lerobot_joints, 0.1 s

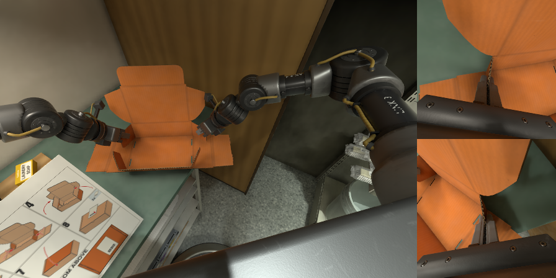R joints 85 31 -109 102 -34 -18 -64, 580 -92 829, 37 45 -81, 61 -78 -15, 2. L joints 88 39 -112 97 -33 -13 -70, 623 196 834, 43 -36 -83, -55 -83 8, 3. Torso joints 701. Base. Camera 119 -16 1389, 59 -14 -79, -23 -97 0
{"right_j1.pos": 84.6, "right_j2.pos": 31.2, "right_j3.pos": -109.1, "right_j4.pos": 101.8, "right_j5.pos": -33.7, "right_j6.pos": -18.4, "right_j7.pos": -64.2, "right_grip.pos": 2, "left_j1.pos": 87.9, "left_j2.pos": 39.0, "left_j3.pos": -112.3, "left_j4.pos": 96.9, "left_j5.pos": -33.2, "left_j6.pos": -13.2, "left_j7.pos": -69.7, "left_grip.pos": 2, "t1.pos": 700.9, "forward.pos": 0.0, "left.pos": 0.0, "turn_left.pos": 0.0}

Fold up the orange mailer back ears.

{"right_j1.pos": 86.1, "right_j2.pos": 27.1, "right_j3.pos": -108.9, "right_j4.pos": 101.0, "right_j5.pos": -42.6, "right_j6.pos": -21.4, "right_j7.pos": -51.5, "right_grip.pos": 0, "left_j1.pos": 88.8, "left_j2.pos": 27.7, "left_j3.pos": -110.7, "left_j4.pos": 96.8, "left_j5.pos": -51.9, "left_j6.pos": -26.5, "left_j7.pos": -37.5, "left_grip.pos": 0, "t1.pos": 700.2, "forward.pos": -0.1, "left.pos": 0.0, "turn_left.pos": 0.0}
